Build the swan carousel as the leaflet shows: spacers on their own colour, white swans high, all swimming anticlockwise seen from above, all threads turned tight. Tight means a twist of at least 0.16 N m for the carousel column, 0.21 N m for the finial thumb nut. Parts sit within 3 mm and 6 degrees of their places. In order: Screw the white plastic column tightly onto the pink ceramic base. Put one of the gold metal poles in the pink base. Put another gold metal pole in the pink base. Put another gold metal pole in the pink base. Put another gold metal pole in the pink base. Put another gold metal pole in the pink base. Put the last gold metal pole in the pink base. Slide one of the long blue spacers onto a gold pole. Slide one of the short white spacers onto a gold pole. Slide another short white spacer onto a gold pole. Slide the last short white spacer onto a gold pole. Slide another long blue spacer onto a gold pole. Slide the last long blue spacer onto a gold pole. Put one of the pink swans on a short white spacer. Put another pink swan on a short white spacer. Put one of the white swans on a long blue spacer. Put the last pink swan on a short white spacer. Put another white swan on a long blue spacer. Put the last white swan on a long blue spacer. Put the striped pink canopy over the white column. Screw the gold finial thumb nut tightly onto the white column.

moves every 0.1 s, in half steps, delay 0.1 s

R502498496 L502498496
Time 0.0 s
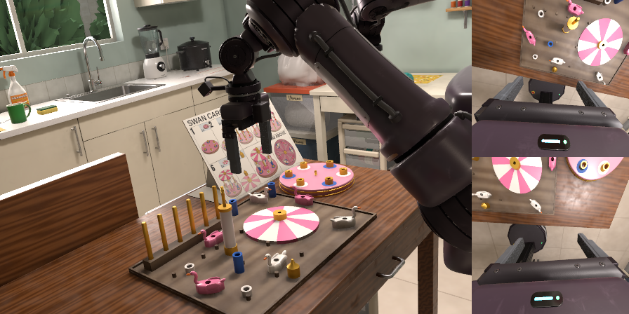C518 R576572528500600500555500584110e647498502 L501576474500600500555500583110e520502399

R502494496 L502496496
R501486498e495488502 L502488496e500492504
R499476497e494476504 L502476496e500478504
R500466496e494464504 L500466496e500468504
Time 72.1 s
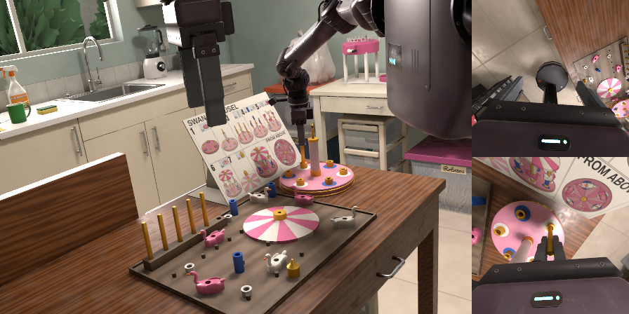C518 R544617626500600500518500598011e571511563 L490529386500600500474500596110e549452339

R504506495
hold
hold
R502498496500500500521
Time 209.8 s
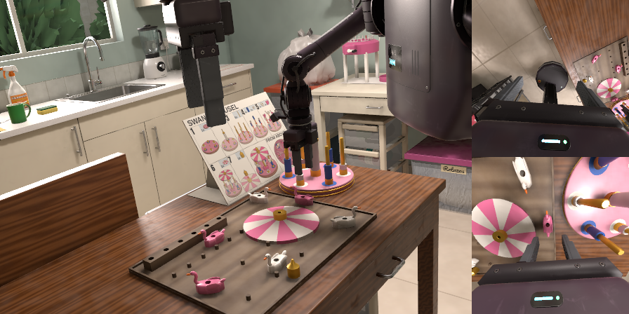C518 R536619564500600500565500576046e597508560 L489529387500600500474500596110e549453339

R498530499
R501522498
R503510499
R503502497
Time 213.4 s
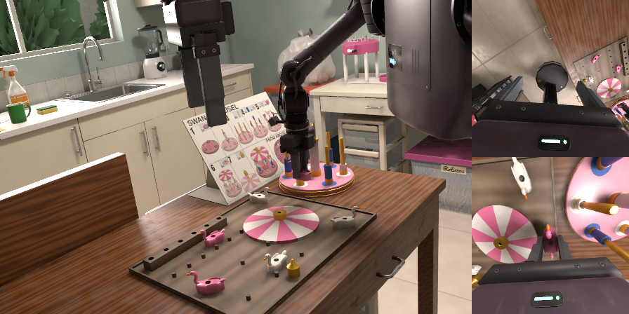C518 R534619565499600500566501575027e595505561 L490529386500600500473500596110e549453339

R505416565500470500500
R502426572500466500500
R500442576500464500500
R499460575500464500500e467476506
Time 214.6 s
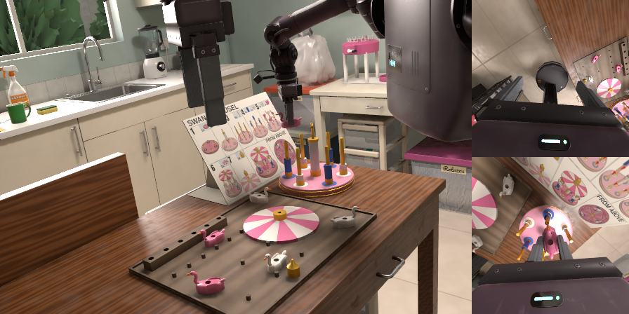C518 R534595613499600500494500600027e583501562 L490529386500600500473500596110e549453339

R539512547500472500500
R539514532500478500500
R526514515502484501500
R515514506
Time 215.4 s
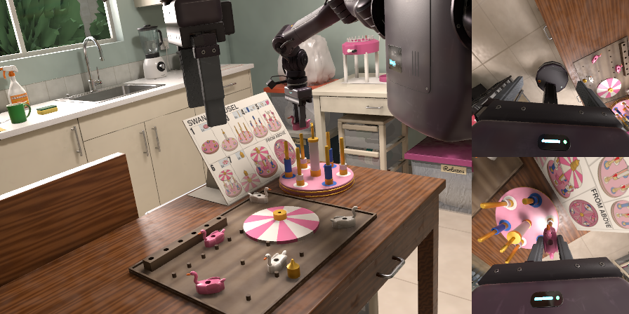C518 R543601626500600500469500595027e576505563 L490529386500600500473500596110e549453339

hold
hold
hold
R503506497
R503514497
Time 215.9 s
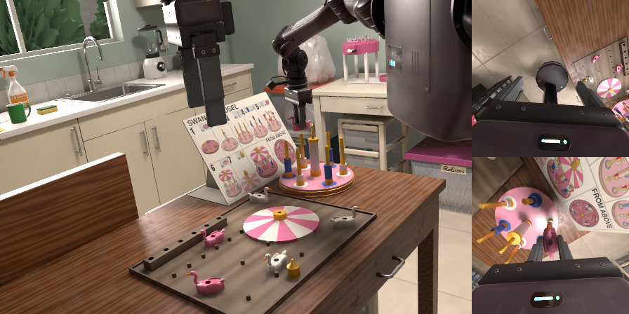C518 R543602626500600500469500595027e576505563 L490529386500600500474500596110e549453339

R502518496
R502518496
R503520497
R503524497
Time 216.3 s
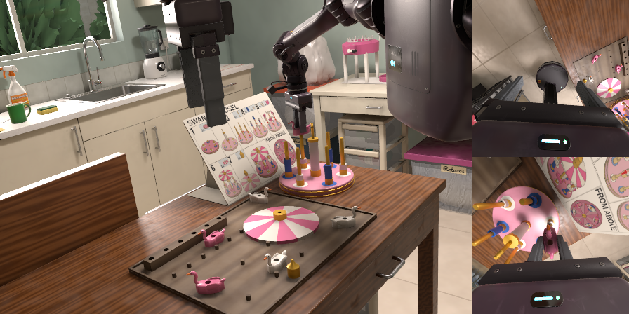C518 R543606626500600500469500595027e575507563 L490529386500600500473500596110e549453339

R503534497
R503544497
R503552499
R501554498
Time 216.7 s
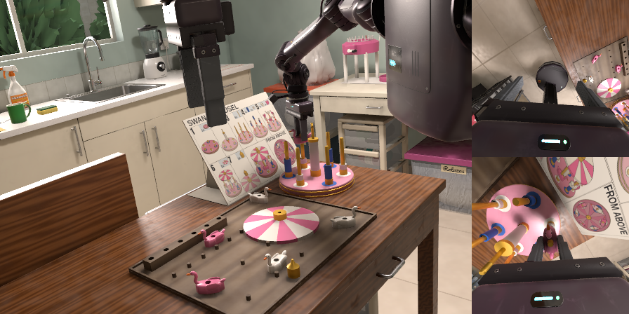C518 R544614626500600500469500595027e572510563 L490529386500600500473500596110e549453339

R502548496
R503538497
R503524497
R503510497
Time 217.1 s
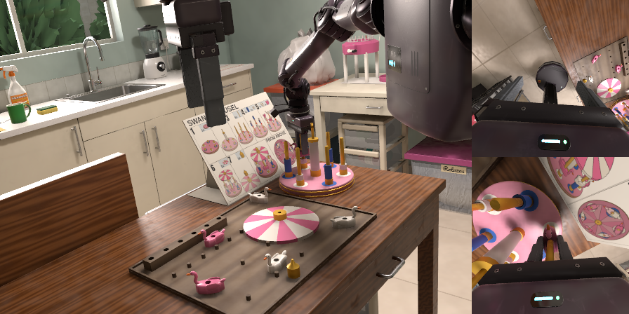C518 R543625626500600500469500595027e568516562 L490529386500600500474500596110e549453339

hold
hold
hold
R503500497500500500519
hold
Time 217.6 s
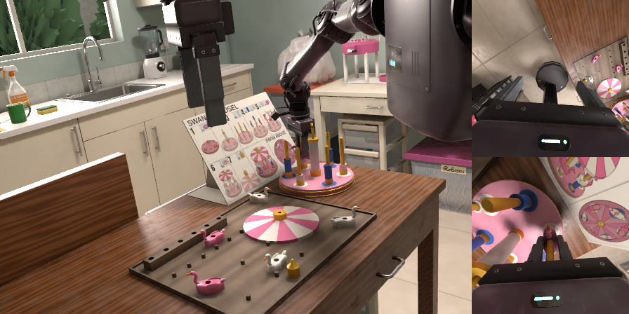C518 R544627626500600500469500595027e567517562 L490529386500600500473500596110e549453339

hold
hold
hold
hold
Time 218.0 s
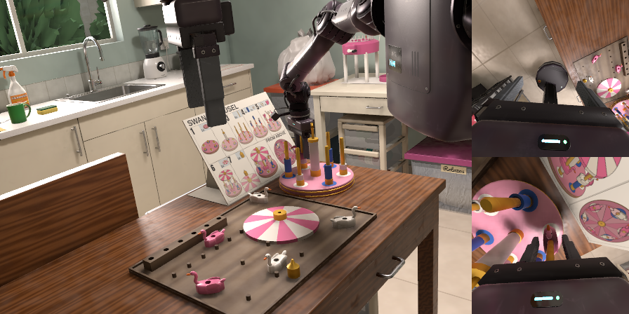C518 R544627626500600500469500595046e567518562 L490529386500600500473500596110e549453339

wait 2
R501478498
R501456498
R502440496
R498434495
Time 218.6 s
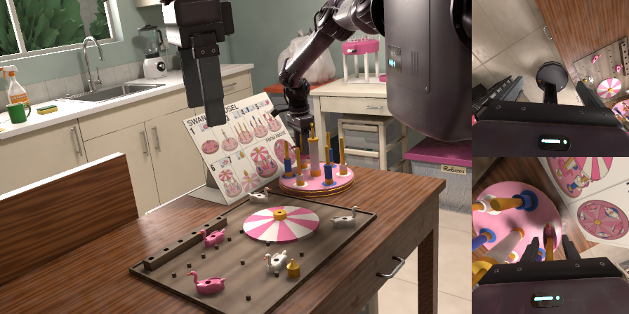C518 R543623626500600500469500595046e569514562 L490529386500600500473500596110e549453339

R482432490500498500500
R462434477500496500500
R441442460498494499500
R429452442498494499500
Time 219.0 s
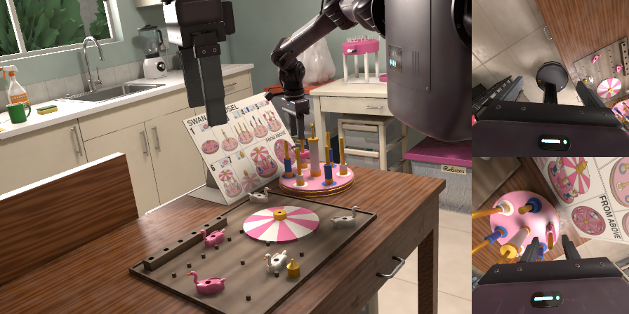C518 R539608624499600501468499595046e573508563 L490529386500600500473500596110e549453339

R430466425500492500500
R436476415500492500500
R445486409500492500500
R447494408500492500500
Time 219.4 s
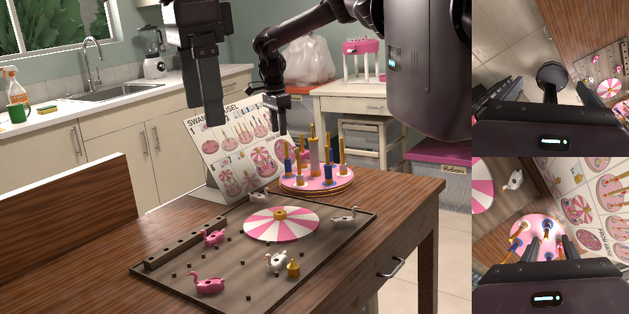C518 R523600609500600500462500593046e576505563 L489529386500600500473501596110e549453339

R450502407500492500500
R452508404498492499500
R452512404497492501500
R453518404499492502500
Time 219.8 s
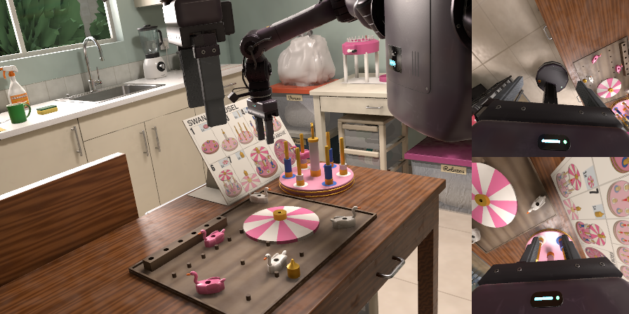C518 R511601588501600501456500590046e575505563 L490529386500600500474500596110e549453339

R453522404500492500500
R453522406500492500500
R451524405500492500500
R451528405500492500500
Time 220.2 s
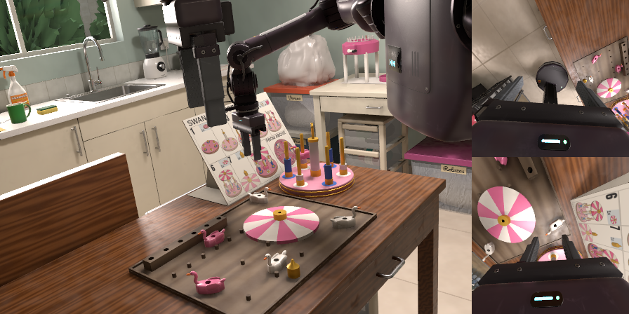C518 R500605567500600500451500587046e568510562 L490529386500600500473500596110e549453339

R451530405500492500500e437532484
R450528407500494500500e435530479
R447526408499492502500e433534474
R449530409500492500500e430538466
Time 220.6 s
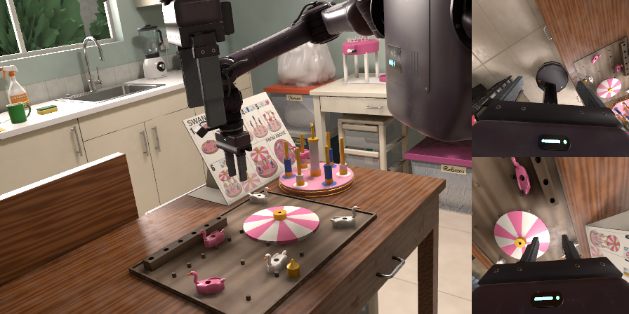C518 R488612547500600500446500584046e555517559 L490529386500600500474500596110e549453339

R447530410500492500500e424534459
R448528413500492500500e430534455
R455526427499494502500e440528457
R468526443499496502500e452526460
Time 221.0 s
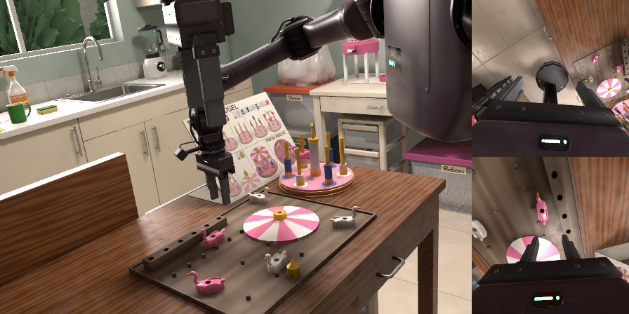C518 R475619527501600500441500581046e540525551 L490529386500600500473500596110e549453339

R481522464
R494522482500498500500
R499518493
R501512498
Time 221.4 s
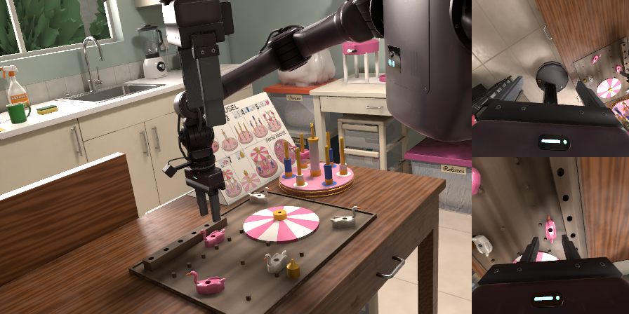C518 R470625518500600500439500579046e533529545 L490529386500600500474500596110e549453339

R503506499
hold
hold
hold
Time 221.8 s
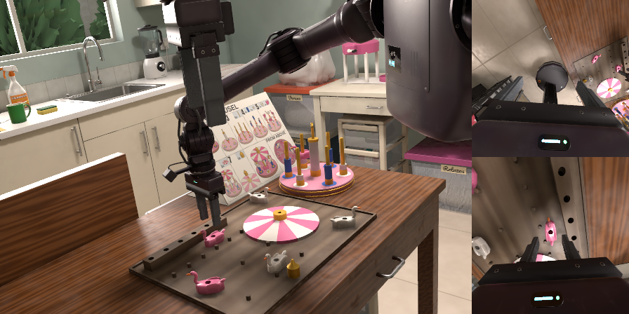C518 R470627518500600500439500579046e533530544 L490529386500600500473500596110e549453339

R503504499
R501514498502498501500
R501532498
R503544499500498500500
R503544499
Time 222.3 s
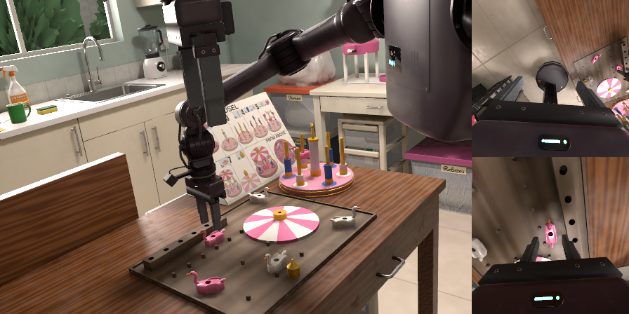C518 R470631518500600501438500579046e532532543 L490529386500600500473500596110e549453339

R503538499
R503524499
R503512497
hold
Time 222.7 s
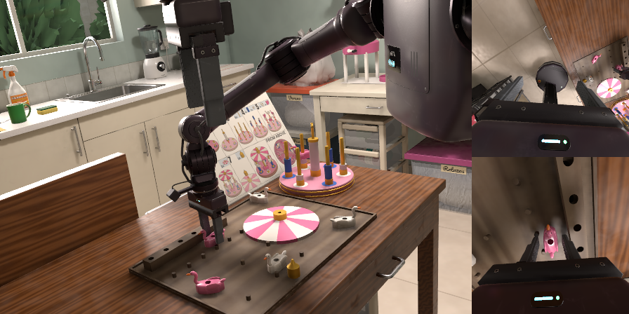C518 R470640518501600500438500578046e531536540 L490529386500600500474500596110e549453339

hold
hold
R503500499500500500460
R503500499500500500460
R503500499502500501460
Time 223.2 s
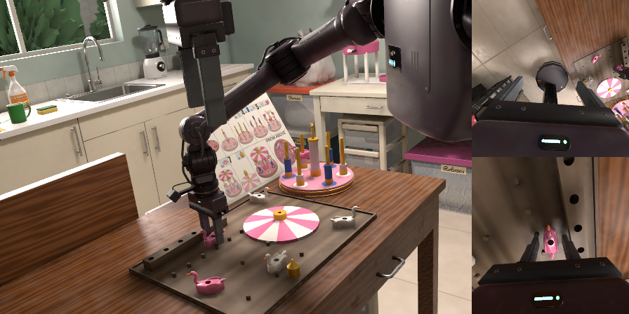C518 R470640518500600500438500578046e531536540 L490529386500600500474500596110e549453339

R503500499502500501460
R499500502501500503470
hold
R501500503500500500500
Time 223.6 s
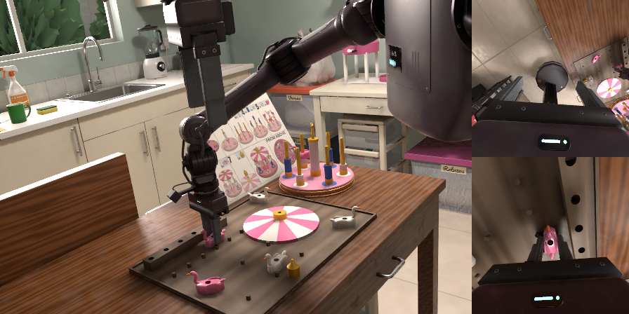C518 R470640518500600500437500578027e531536540 L490529386500600500473500596110e549453339

hold
hold
hold
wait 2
R502488501
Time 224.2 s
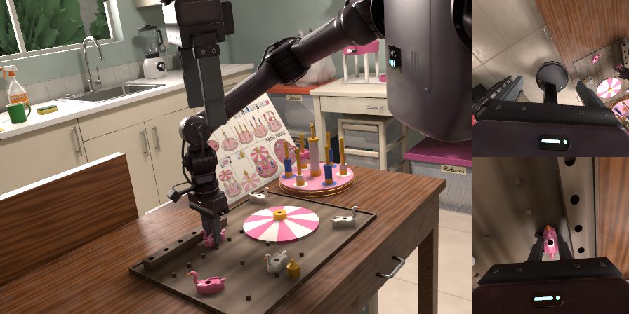C518 R470640518500600500437500578027e531536540 L490529386500600500473500596110e549453339

R503470503
R511440509500492500500
R525420519500484500500
R535418534500476500500
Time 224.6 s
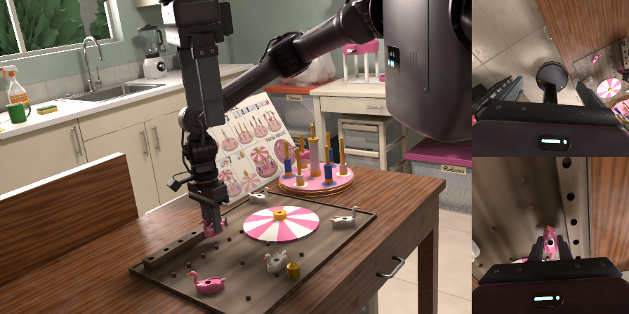C518 R471631520500600500434500575027e533533544 L489529386500600500474500596110e549453339

R544430545500468500500
R549440549500464500500
R549446549501462498500
R549452549501462498500
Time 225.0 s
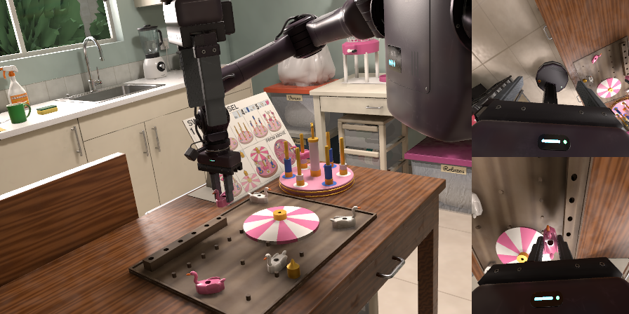C518 R481617530499600501418499557027e544523554 L490529386500600500473500596110e549453339

R549458549500464500500
R551464550500464500500
R551468550500464500500
R550472551500464500500
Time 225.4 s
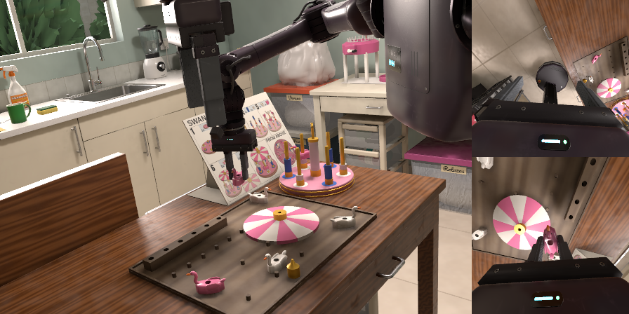C518 R492608542500600500405499531027e557516560 L490529386500600500473500596110e549453339

R550474551501464498500
R549476549500464500500
R549480549500462500500
R548482551500464500500
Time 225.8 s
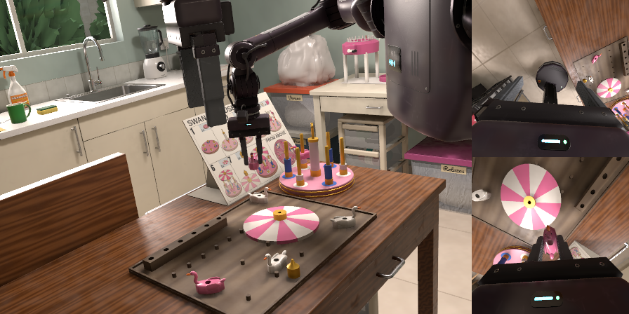C518 R503603553500600500400499503027e570509563 L490529386500600500473500596110e549453339

R551484550500464500500
R551486550500464500500e539486499
R551488550500464500500
R549490549500462500500
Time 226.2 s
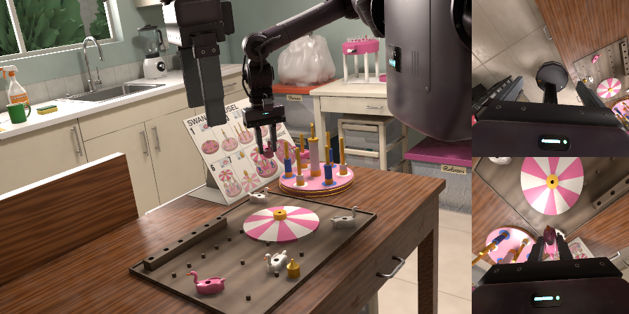C518 R513600565500600500403500474027e581504563 L490529386500600500474500596110e549453339

R551492550501462498500
R548492551502464501500
R551494550500464500500
R551496550500464500500
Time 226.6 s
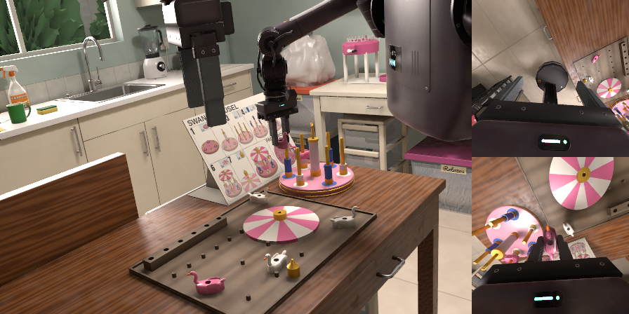C518 R524599576500600500415500448027e589499561 L490529386500600500473500596110e549453339

R547496548500464500500
R541498541500470500500
R532502531502476501500
R521504517502486501500
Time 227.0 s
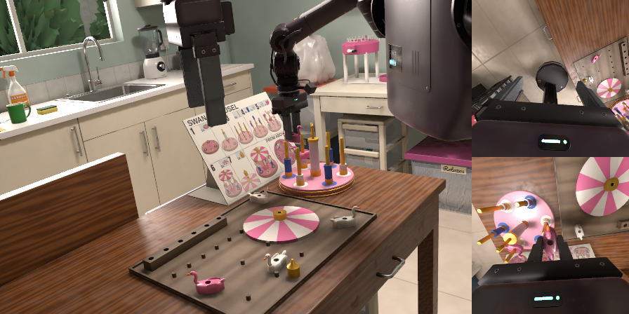C518 R534599587500600500430500428027e594495560 L490529386500600500473500596110e549453339

R512506507500494500500
R506510502
R503512499e497512503
R502506496
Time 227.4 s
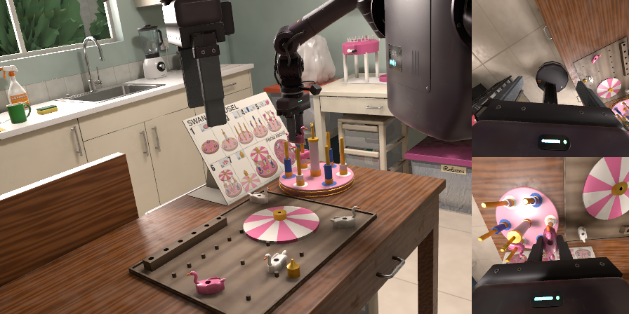C518 R536601589500600500434500425027e594495560 L490529386500600500473500596110e549453339

hold
hold
hold
R503506499
R503514499
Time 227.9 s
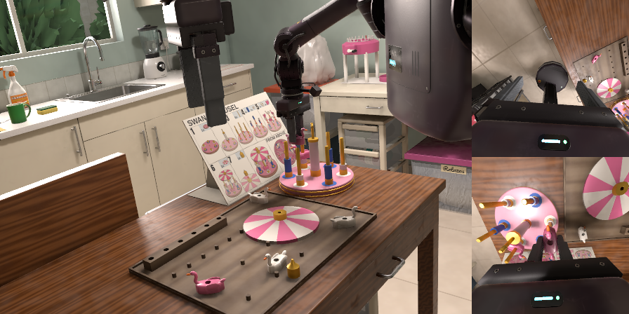C518 R536602588500600500434500425027e594496560 L490529386500600500473500596110e549453339

R503516499
R502516501
R503520499
R501526498
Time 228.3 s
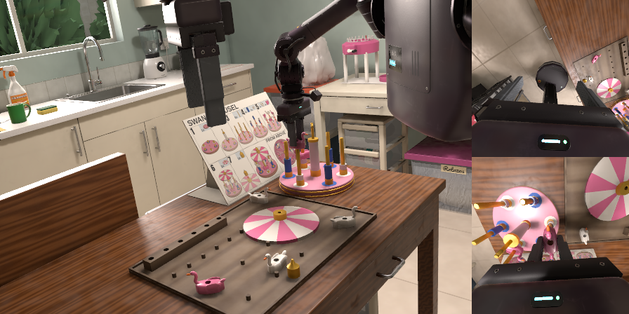C518 R536606589500600500434500425027e593497560 L490529386500600500473500596110e549453339

R501536498
R503546499
R503552499
R501552498
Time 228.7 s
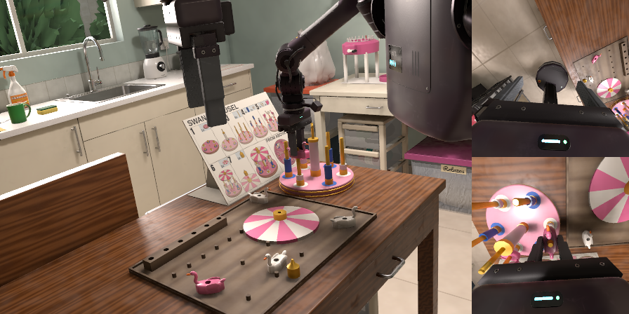C518 R536614589500600500434500425027e589499561 L490529386500600500473500596110e549453339

R501546498
R503538497
R503524497
R503510499
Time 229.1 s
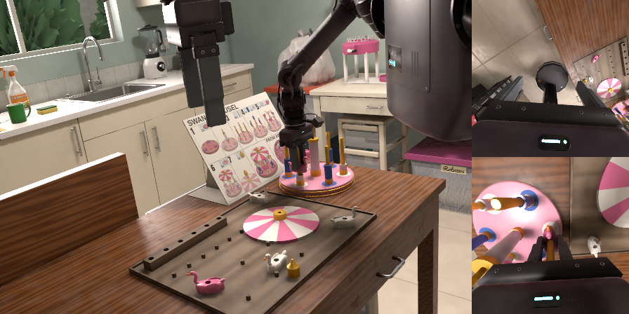C518 R536625589500600500434500425027e583503562 L490529386500600500474500596110e549453339

hold
hold
R501498498
hold
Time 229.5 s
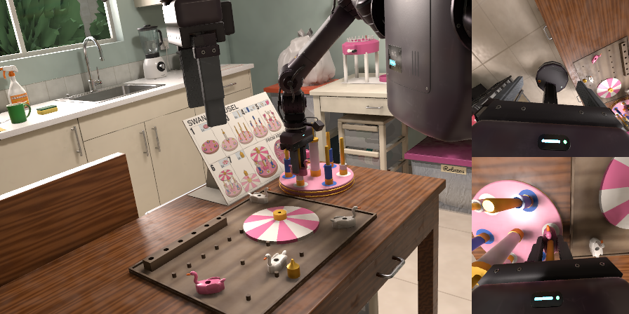C518 R536627589500600500434500425027e582503563 L490529386500600500473500596110e549453339

R501498498500500500519
hold
hold
hold
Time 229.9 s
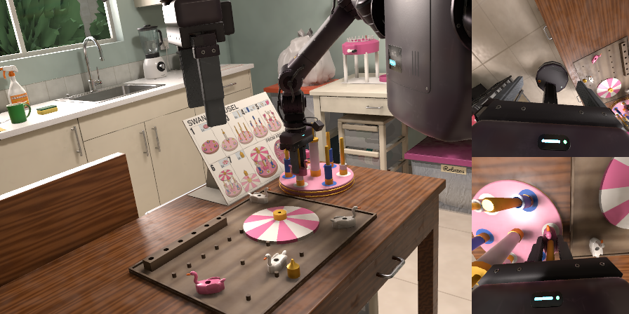C518 R536627589500600500434500425028e582504563 L490529386500600500473500596110e549453339

hold
hold
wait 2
R497478503
R488458508500498500500
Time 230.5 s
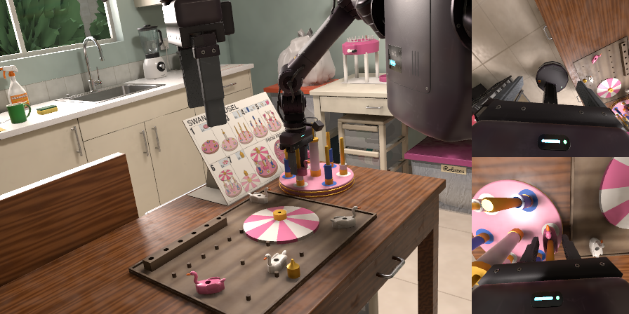C518 R536627589500600500434500425046e582504563 L490529386500600500473500596110e549453339

R464452513500494500500
R440454514500490500500
R427470487500488500500
R423488457501488498500
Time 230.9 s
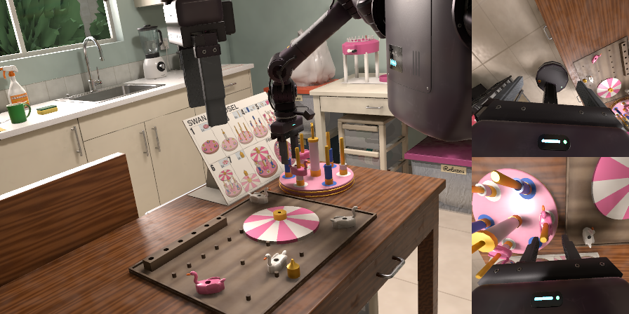C518 R527617592500600500437500422046e581504563 L490529386500600500473500596110e549453339

R424502438501486498500
R431510436500488500500
R440520447502490501500
R451526462502492501500
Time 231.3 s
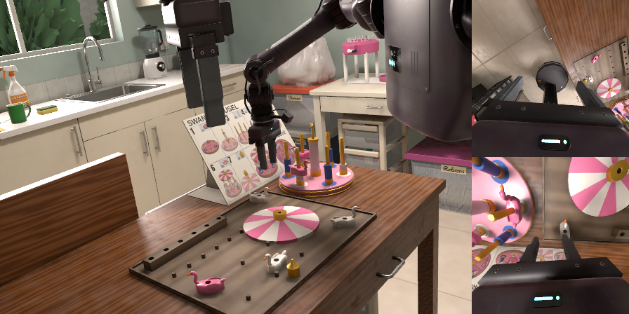C518 R510617580500600500445500417046e571509563 L489529386500600500473500596110e549453339

R470530479499494502500
R486530492
R497526497
R501520498
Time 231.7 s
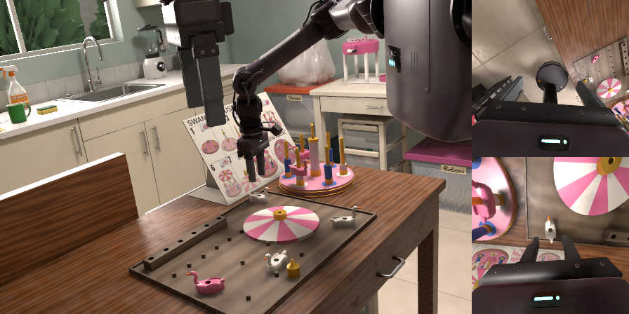C518 R502624575500600500449500414046e564515561 L489529386500600500473500596110e549453339

R503510499
hold
hold
R503504499
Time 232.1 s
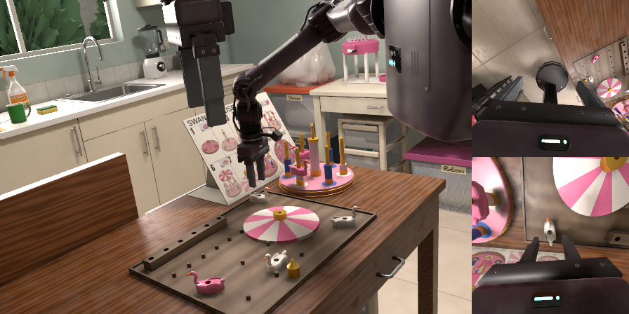C518 R502627575500600500449500414046e563516561 L490529386500600500474500596110e549453339

R503514499500498500500
R503530499
R503544499500498500500
R502546496
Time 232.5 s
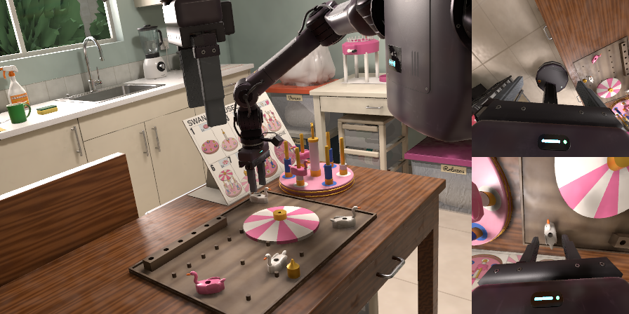C518 R502633575500600500450500414046e561518560 L490529386500600500473500596110e549453339

R502538496e473520491
R503524499e482508492
R501508498502500501500
R503502499
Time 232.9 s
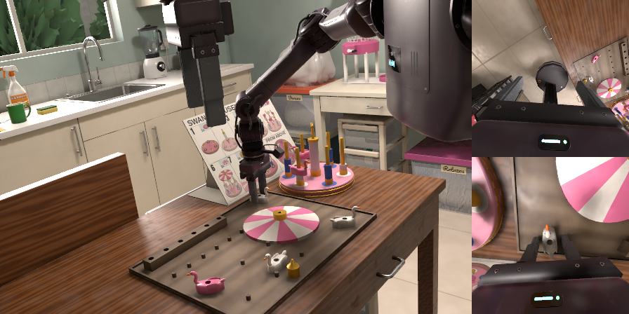C518 R502640575500600500450500413046e557521559 L489529386500600500473500596110e549453339

hold
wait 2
R502498496500500500460
R502498496500500500460
R503496499500500500460
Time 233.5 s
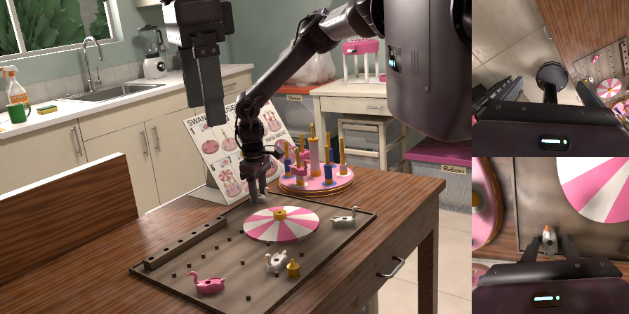C518 R502641575500600500450500413046e556521559 L490529386500600500473500596110e549453339

R503496499
R503498499500500500460
hold
hold
